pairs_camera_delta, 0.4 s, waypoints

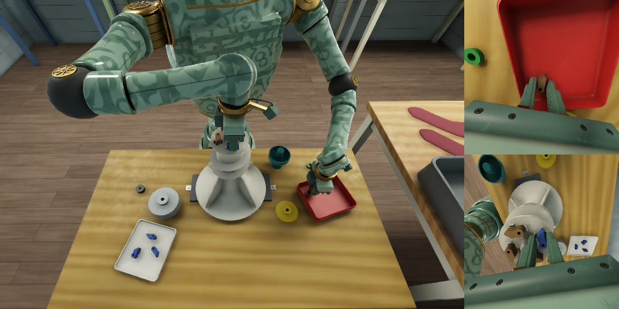R 3 -32 595, -1 59 81, 0 81 -59, 19. L 313 135 844, 1 58 82, -1 82 -58, 20. Base. Camera 794, -1 -59 -81

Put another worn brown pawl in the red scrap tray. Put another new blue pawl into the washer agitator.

R: position x=-32 y=+1 z=-28 rotation rx=+0.4 ry=+0.4 rz=+0.3 | L: position x=-14 y=-42 z=-54 rotation rx=+0.0 ry=-0.1 rz=-0.1 | base forward=+0 left=+0 turn_left=+0.0
